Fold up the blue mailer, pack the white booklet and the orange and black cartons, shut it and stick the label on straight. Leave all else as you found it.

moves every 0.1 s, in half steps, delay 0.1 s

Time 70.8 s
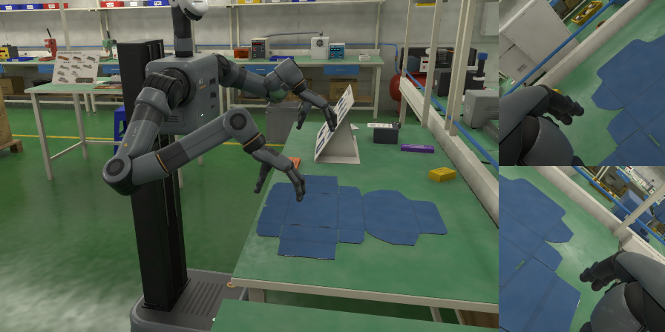C520 R521614511500600501597500475096t517487622i529606624m506607625r482607621e416603517 L560599614499600501403499524096t517513622i529394623m506393625r482393621e528583705

hold
R500494500 L500494500
R500482500e500482500 L500482500e500482500
R500468500e499466502 L500468500e500466500
R500466500e497462501 L500466500e499464502
R497478501e497476501 L497478501e499478502
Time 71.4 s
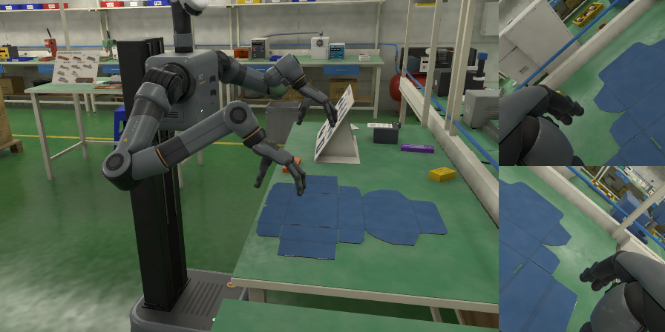C520 R521609511500600501597500475096t517487622i529606624m506607625r482607621e416599517 L560594614499600501403499524096t517513622i529394623m506393625r482393621e528579705

hold
hold
hold
hold
L500500500
R500500500 B500500502
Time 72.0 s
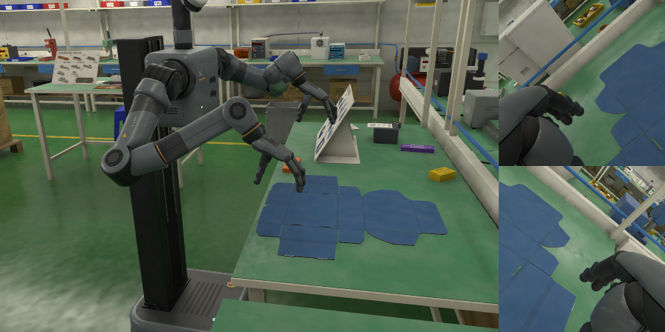C520 R521608511500600501597500475096t517487622i529606624m506607625r482607621e415596517 L560593614499600501403499524096t517513622i529394623m506393625r482393621e528577705

B500500508
B500500518
B500500530
R503498504 L500500504 B500500540
B500500548
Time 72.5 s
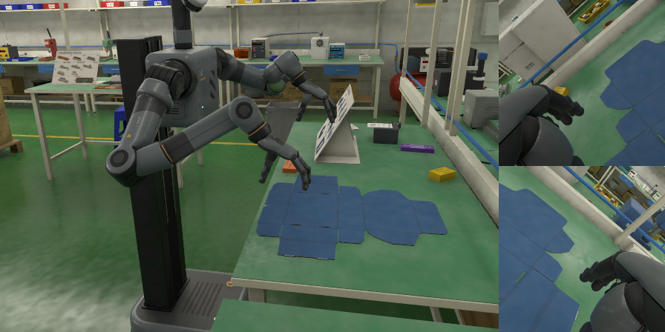C520 R528608516500600501598500481096t517487622i529606624m506607625r482607621e424596516 L560593621499600501402499518096t517513622i529394623m506393625r482393621e522577712

B500500555
B500500562
L499498502 B500500568
R501500503 B500500574
B500500578
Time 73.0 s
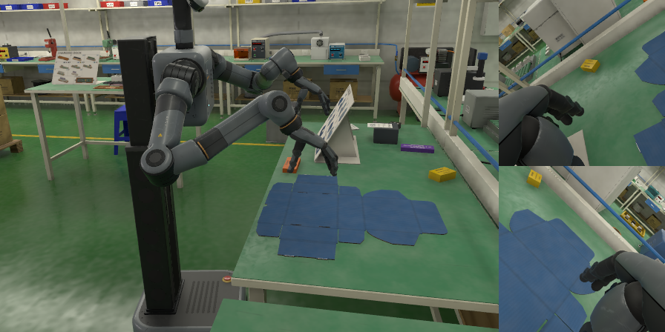C520 R548608537500600501600500501096t517487622i529606624m506607625r482607621e445596516 L559593647499600501400499498096t517513622i529394623m506393625r482393621e504577727

B500500581
B500500581
L500500500 B500500581
B500500580
B500500578
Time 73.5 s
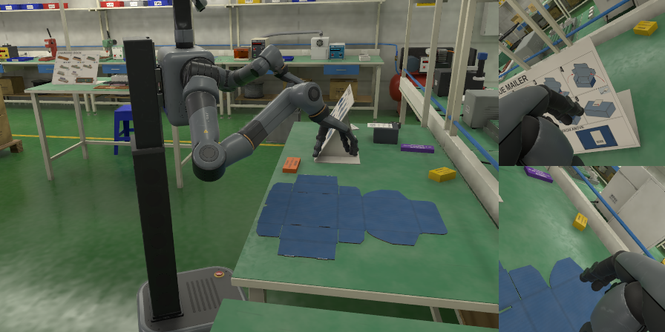C520 R570608575499600500595501530096t517487622i529606624m506607625r482607621e477596524 L547593683499600500405499469096t517513622i529394623m506393625r482393621e472577743

B500500573
B500500568
B500500562
R499500497 B500500555
B500500546
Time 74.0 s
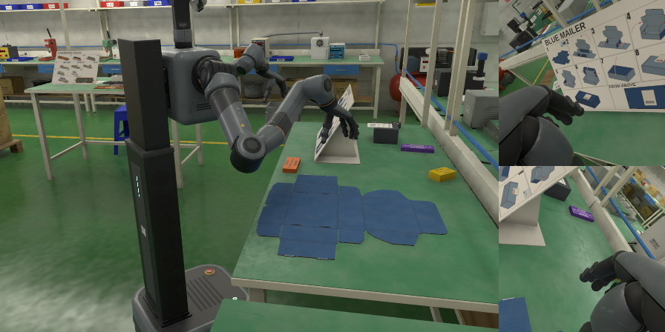C520 R579608616499600500582501557096t517487622i529606623m506607625r482607621e506596542 L526593713499600500418499443096t517513622i529394623m506393625r482393621e434577749

L501500498 B500500537
B500500528
R501500498 B500500518
L501498498 B500500508
R500500496 L502498496
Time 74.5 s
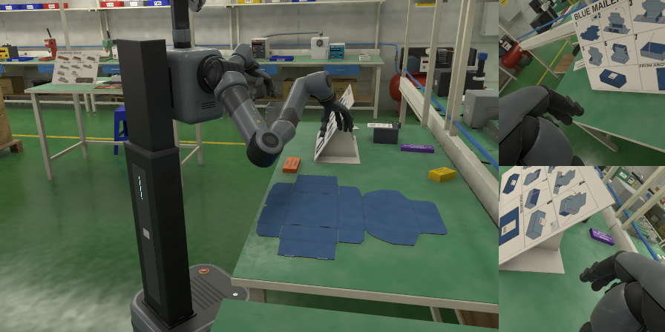C520 R579608632499600500576501565096t517487622i529606623m506607625r482607621e513596549 L516593722499600500425499434096t517513622i529394623m506393625r482393621e423577748

hold
hold
hold
hold
B498500500
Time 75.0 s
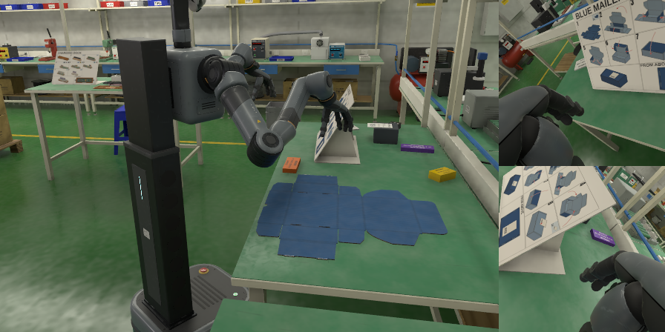C520 R579608631499600500576500565096t517487622i529606623m506607625r482607621e513596549 L516593722499600500425499434096t517513622i529394623m506393625r482393621e423577748

B489500500
B474500500
B460500500
B449500500
B443500500
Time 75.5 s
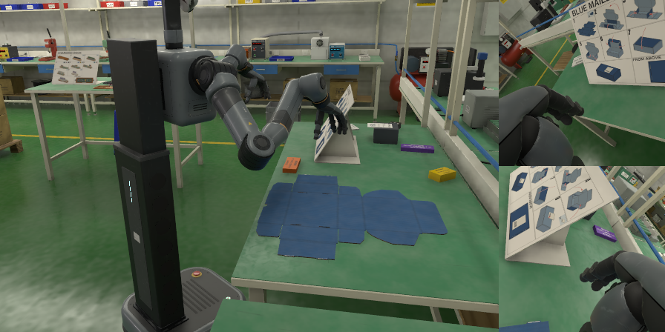C520 R570608623499600500576501565096t517487622i529606623m506607625r482607621e506596542 L507593714499600500425499434096t517513622i529394623m506393625r482393621e416577741

B441500500
B443500500
B450500501
B460500501
B474500500
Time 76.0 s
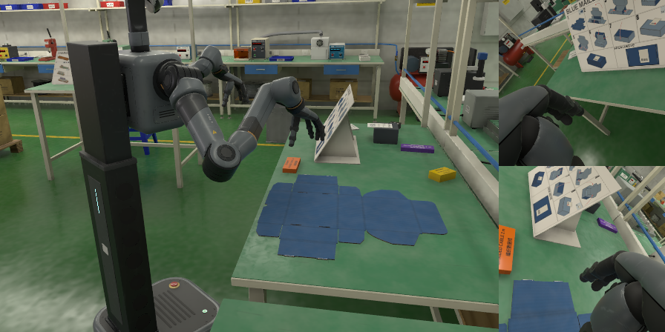C520 R545607602500600500576500565096t517487622i529606623m506607625r482607621e480596520 L482592693499600500425500434096t517513622i529394623m506393625r482393621e390577719

B488500500
hold
hold
hold
hold
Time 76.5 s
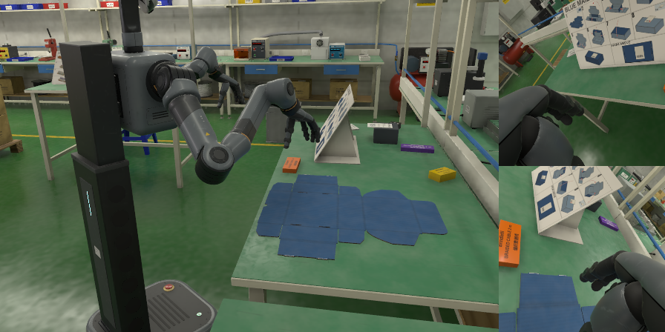C520 R544608601499600500576501565096t517487622i529606623m506607625r482607621e478596518 L481593692499600500425499434096t517513622i529394623m506393625r482393621e388577717

hold
hold
hold
hold
B500500496
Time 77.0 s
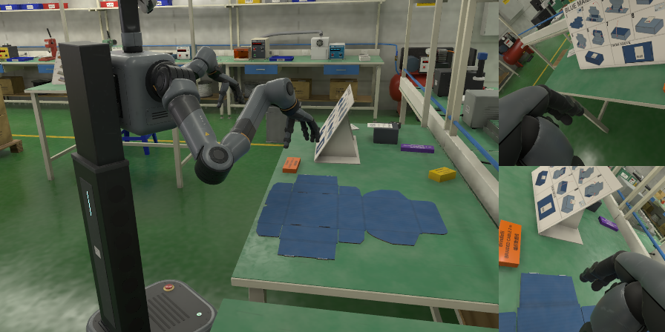C520 R543608601499600500576501565096t517487622i529606623m506607625r482607621e478596518 L481593691499600500425499434096t517513622i529394623m506393625r482393621e388577717

B501500489
B502500478
L503500499 B502500469
B503500460
R500500496 B504500453
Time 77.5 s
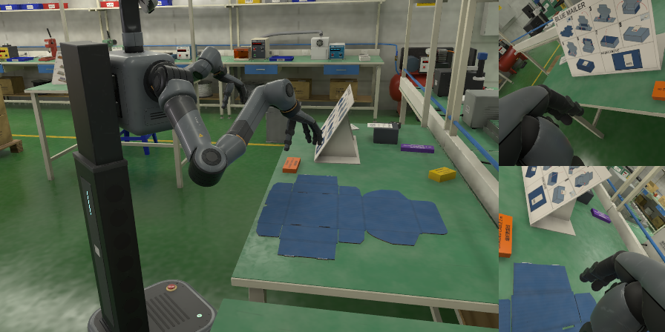C520 R544608589499600500581501559096t517487622i529606623m506607625r482607621e471596512 L490593684499600500420499441096t517513622i529394623m506393625r482393621e399577718

B504500446
L501500498 B504500441
B505500435
B506500429
R501500498 B506500424
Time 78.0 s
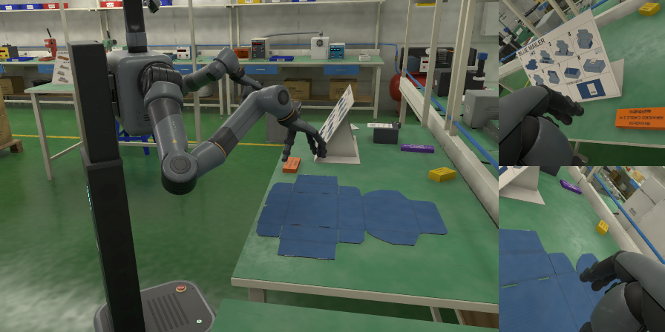C520 R541608557499600500592500539096t517487622i529606623m506607625r482607621e452596499 L510592663499600500408499461096t517513622i529394623m506393625r482393621e429577716

B506500420
B506499418
B506499417
B506499417
B507499418
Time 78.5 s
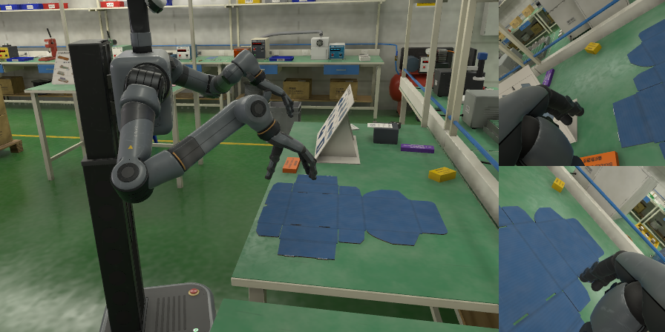C520 R527608521499600500599500512096t517487622i529606623m506607625r482607621e430596490 L526592632499600501401499487096t517513622i529394623m506393625r482393621e460577707

B507499420
B506499422
B505499427
B505500431
B505500437
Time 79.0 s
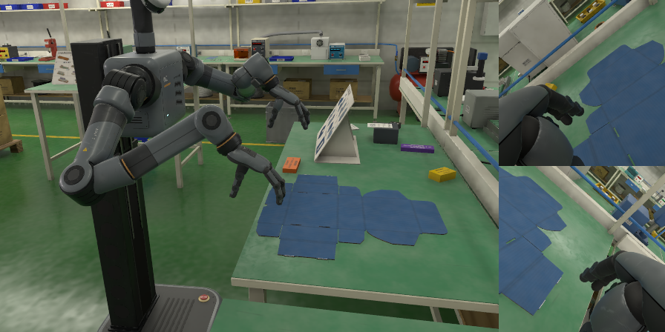C520 R503608489500600501599500483096t517487622i529606623m506607625r482607621e400596488 L534593595499600501401499516096t517513622i529394623m506393625r482393621e493577686

B505500443
B504500450
B503500458
B502500466
R501498503 B502500474
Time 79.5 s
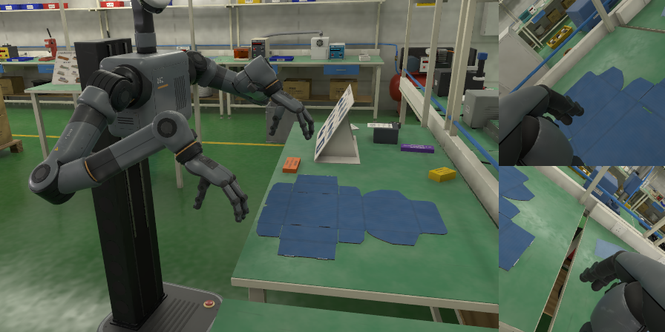C520 R481608471500600501593500463096t517487622i529606623m506607625r482607621e378596492 L533592569499600501407499536096t517513622i529394623m506393625r482393621e513577663

L501500503 B501500483
R504500502 L503500504 B501500492
hold
hold
hold
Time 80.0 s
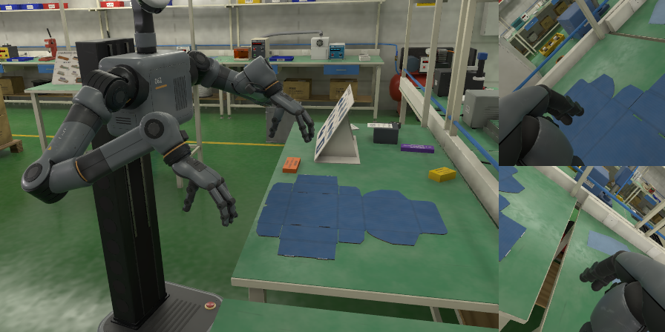C520 R478608469500600501592500460096t517487622i529606623m506607625r482607621e375596493 L533592565499600501408499539096t517513622i529394623m506393625r482393621e516577660

hold
hold
L502502501
L507504504499504502500e493512505
L513510509498510504500e483526511
L521518515497514505500e473540518
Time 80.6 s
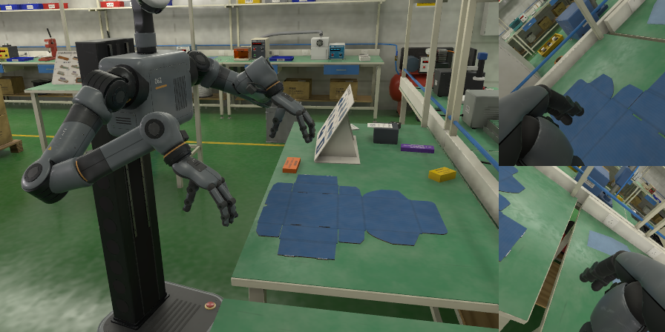C520 R478608469500600501592500460096t517487622i529606623m506607625r482607621e375596493 L534594566498600500409498542096t517513622i529394623m506393625r482393621e514579661

L534528526496516507500e461550523
L544536541497518505500e449556530
L550542555496518503500e440558534
L556548571496516498500e431558539
L556554583498514495500e426554539
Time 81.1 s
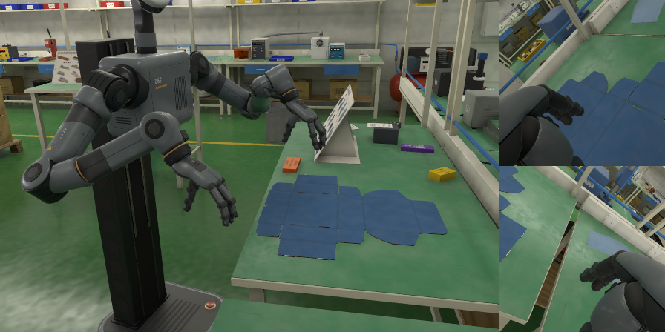C520 R478608469500600501592500460096t517487622i529606623m506607625r482607621e375596493 L546604578494600498418496557096t517513622i529394623m506393625r482393621e500594670

L552556592501510494500e425544536
L545554593502506492500e430534532
L535546585504504493500e440526525
L524536566505502494500e457516518
L513520540e474508511
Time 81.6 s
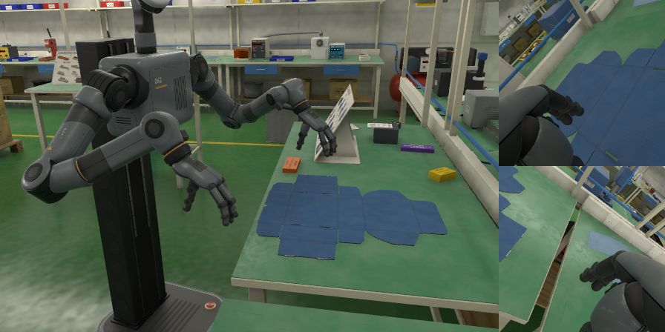C520 R478608469500600501592500460096t517487622i529606623m506607625r482607621e375596493 L557616599498600499421500562096t517513622i529394623m506393625r482393621e485602677

L505508516
L501502503501500498500
hold
hold
R528510519500492500500
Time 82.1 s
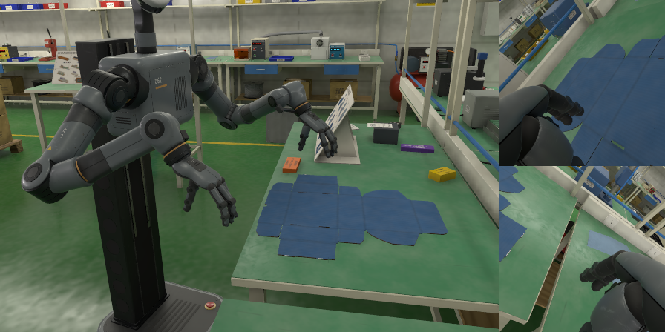C520 R478608469500600501592500460096t517487622i529606623m506607625r482607621e375596493 L558618603500600500421500562096t517513622i529394623m506393625r482393621e481603678

R558520536500486500500
R571522541500484500500
R571522541500482500500
R570522543499482497500
R568522544499482497500
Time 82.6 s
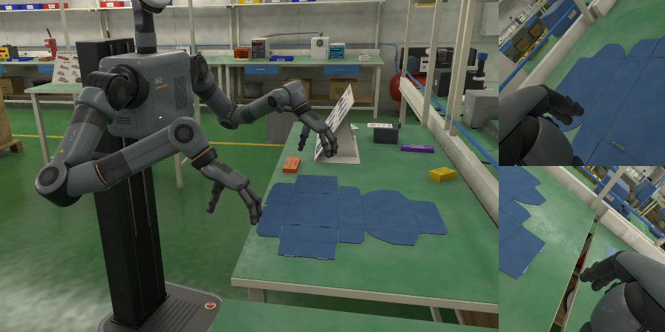C520 R494613479499600500596501473096t517487622i529606623m506607625r482607621e385597488 L558618603500600500421500562096t517513622i529394623m506393625r482393621e481603678

R568522544500482500500
R565522540500484500500
R542514524501490498500
hold
hold
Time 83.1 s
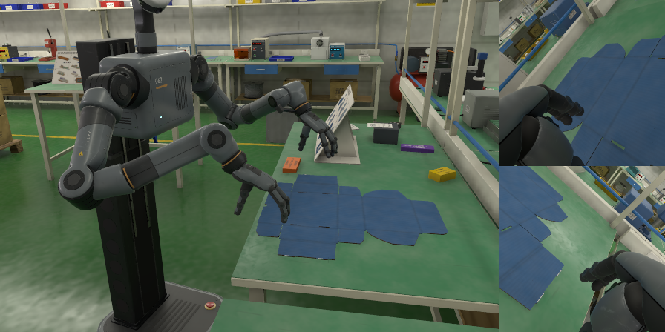C520 R509618488499600500599501486096t517487622i529606623m506607625r482607621e400598486 L558618603500600500421500562096t517513622i529394623m506393625r482393621e481603678

hold
R500500500
hold
hold
R500500500
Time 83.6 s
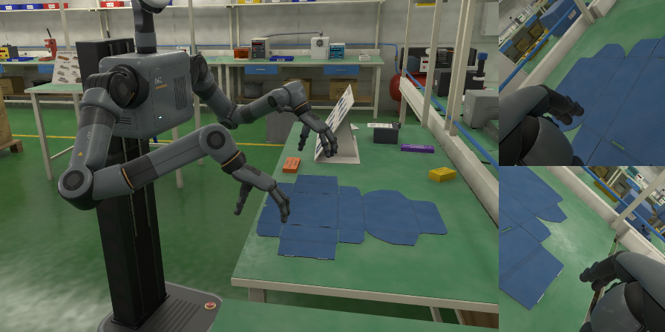C520 R509618488500600500599500486096t517487622i529606623m506607625r482607621e399598486 L558618603500600500421500562096t517513622i529394623m506393625r482393621e481603678

hold
hold
hold
R537518512499502502500 L510510503502484501500
R570536525498502504500 L518520505501468503500
R586542529497502505500 L525526504501462503500
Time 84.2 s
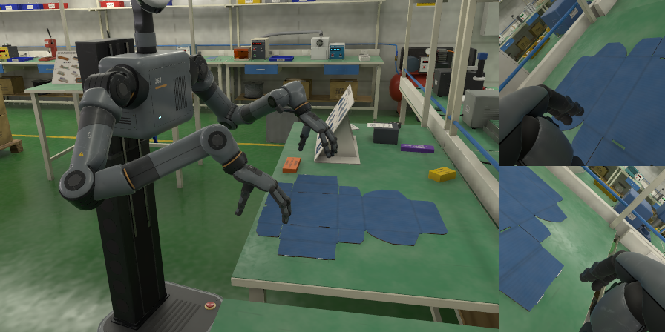C520 R511620488499600500599501485096t517487622i529606623m506607625r482607621e402599486 L558619603500600500419500558096t517513622i529394623m506393625r482393621e481603677

R586542529496504503500 L526528507503462504500
R583542531496504503500 L521526506503462504500
R581542530496502503500 L520524506502462501500
R583540531498502504500 L522524505502462501500
R583542531498504504500 L524526506501462503500
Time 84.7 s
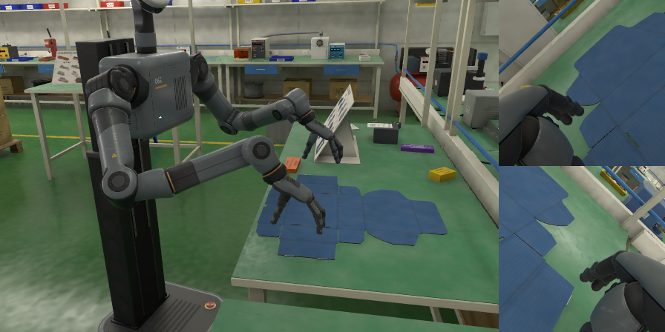C520 R534631496495600497598505483096t517487622i529606623m506607625r482607621e425601491 L565626604497600502403497525096t517513622i529394623m506393625r482393621e482607670

R572542526 L524526506501462503500
R557542520497502501500 L521526506504462502500
R532540512 L520524506504462502500
R512538504 L521524506504462502500
R503540499 L522524505501462503500
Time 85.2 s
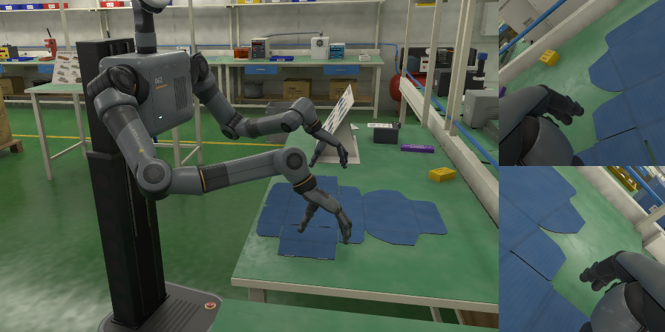C520 R551644502492600496598507481096t517487622i529606623m506607625r482607621e442600500 L571634606494600502401494485096t517513622i529394623m506393625r482393621e486609659

R500538500 L522524505501462503500
R500524500 L521526506502464501500
L518528505502468501500
L512534504502480501500
L505538503502490501500
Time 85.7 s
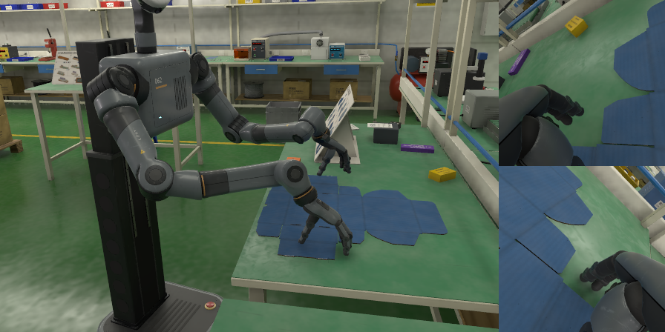C520 R551650502492600496598507481096t517487622i529606623m506607625r482607621e441601501 L577641607492600501411493454096t517513622i529394623m506393625r482393621e489609650

R498500499 L502544501
L500542500
L499526502e497502505
L499510502e501500507
L500500500
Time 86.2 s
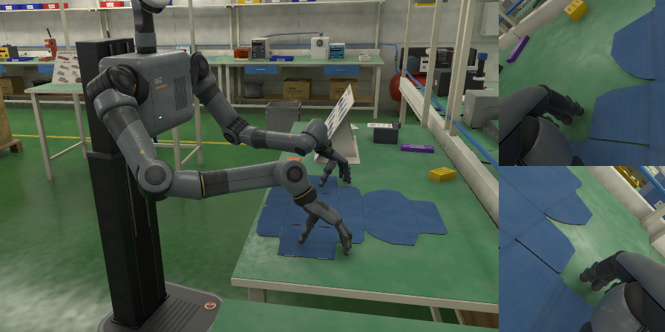C520 R551650502492600496598507481096t517487622i529606623m506607625r482607621e441601501 L577650608491600502413493452096t517513622i529394623m506393625r482393621e488610650

hold
hold
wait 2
R497498501
hold
hold
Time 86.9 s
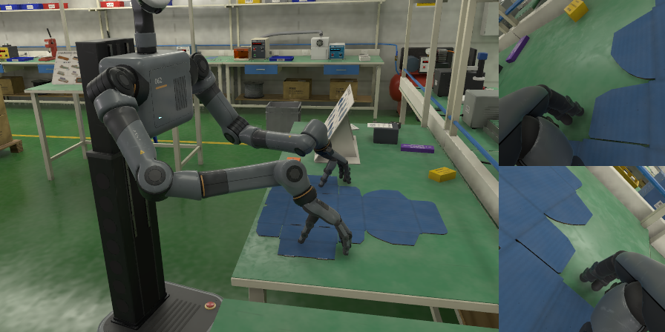C520 R551650502492600496598507481096t517487622i529606623m506607625r482607621e441601501 L577650608491600502412493452096t517513622i529394623m506393625r482393621e488610650

hold
R500502500
L500502500
R500504500 L500504500
hold
R500504500 L498504499
R500504500
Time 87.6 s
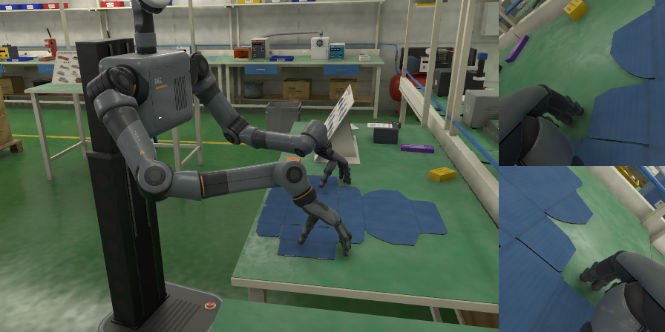C520 R551650502492600496598507481096t517487622i529606623m506607625r482607621e441601501 L577651607491600502412493452096t517513622i529394623m506393625r482393621e488610650

L500504500
R498504499 L500504500
L500504500
R500504500
hold
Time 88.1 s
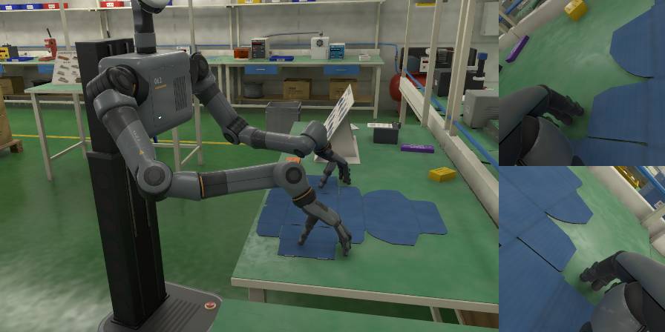C520 R551651502493600496598506481096t517487622i529606623m506607624r482607621e441601501 L577651607492600502412494452096t517513622i529394623m506393624r482393621e488610650

hold
R493504501 L492504498
R478504504501500503500 L475504492
R461502502m500498501 L460502486
R452502498m500497501 L451502486
R447502493 L446502486498498504500m500503501
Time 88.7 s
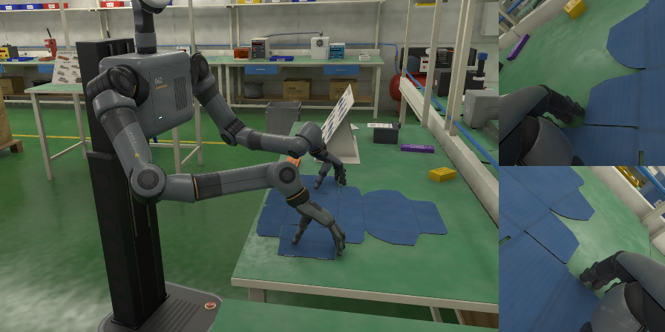C520 R544651503493600496598506481096t517487622i529607623m506609624r482607621e434604500 L570651605492600502412494452096t517513622i529394623m506391624r482393621e483613651

R446502492m500497501 L446502486
R446502492 L446502486499500502500m500504501
R445502490 L446500488
R457502492m500497500 L458500490m500504501
R478502495 L479502494m500503501
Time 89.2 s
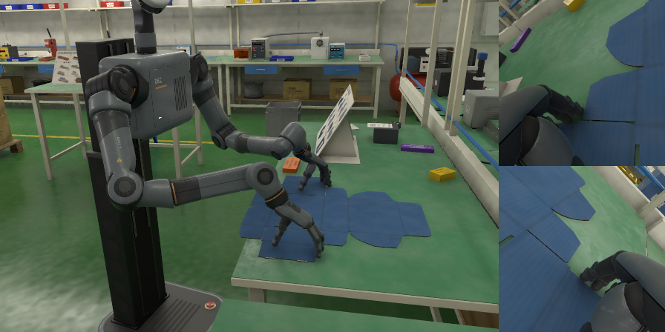C520 R531651501493600496598506481096t517487622i529607623m506607625r482607621e423606497 L557651602492600501413493452096t517513622i529394623m506393625r482393621e476616652

Rm500498500
R500502500501500503500i500499500
hold
Rm500500501
R500500500t500501500i499495501m500498500r500498500 L500500500
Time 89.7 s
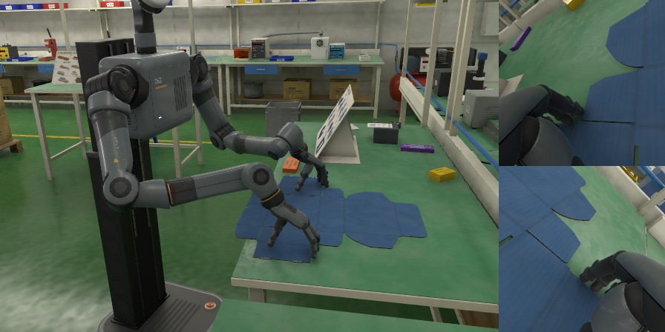C520 R530650500492600496598507481096t517487622i529606623m506606625r482607621e420606496 L556651602491600501413493452096t517513622i529394623m506394625r482393621e475616652

R502482501t500507502i499488502m500492500r501493500 L500482500
R502458501t500511502i498484502m500489500r501488500 L500458500m500501500
R500442500t500515501i499487500m500488500r501488500 L502444501m500499499
R497442501t500513500i499490500m500488500r501488500 L500442500
R500460500t500510500i499490500m500488500r501488500 L500462500
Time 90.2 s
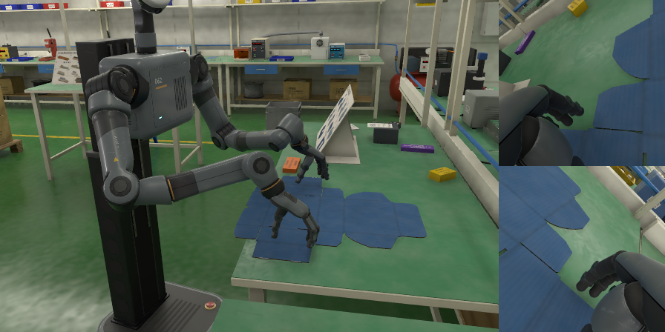C520 R530642500492600496598507480074t517501624i527588625m506593625r483594621e421605495 L556642602491600501413492452096t517513622i529394623m506394625r482393621e476616652

R502484501t500510500i499488500m500488500r501488500 L500486500m500499500
Rt500513500i499489500m500488500r501488500
Rm500488500r501488500
Rt500509500i499494500m500495500r500495500
Rt500502500m500495500r500495500 B500500498
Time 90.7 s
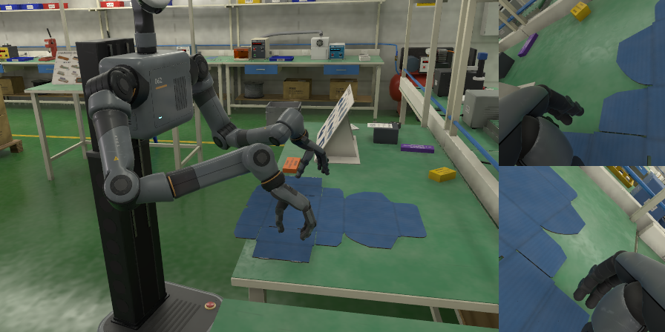C520 R530638500492600496598508481041t517517624i526574625m506574625r485575621e422604494 L556638602491600501413492452096t517513622i529394623m506393624r482393621e477615651

Rt500503500r500497500 B500500489
Rt500500499m500499500 B501500471
R497500496t500506499i500496499m500498499r500498500 B501500453
Rt500502500i500500499m500499500 L498498495 B502500442
Rt500503500i500498500m500498500 L498498495 B502500443
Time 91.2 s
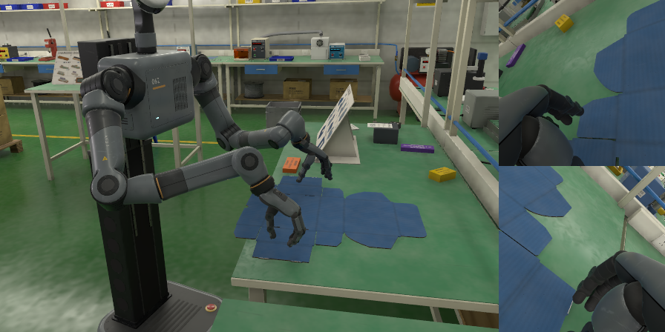C520 R520638489491600497595508471032t517522623i526569624m506571624r485571621e415604493 L556639588491600501409492460096t517513622i529394623m506393624r482393621e481615646

Rt500508498i500496499m500497499 B501500453
Rt499500500i500501500m500500499 B500500470
Rm500501500
R503498504t500496501 L502500505
hold
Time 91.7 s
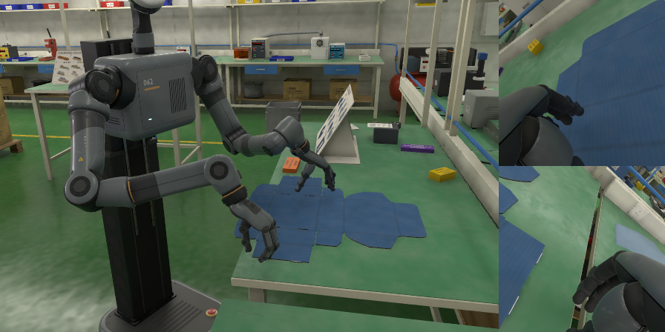C520 R506638476491600498591507460030t516524623i526570624m506570624r485571621e399604493 L554638569491600503404492472096t517513622i529394623m506393624r482393621e488615634

hold
hold
hold
R490502533507496513500 L506498505500516500500
R483506568515494528500 L514498512500532500500
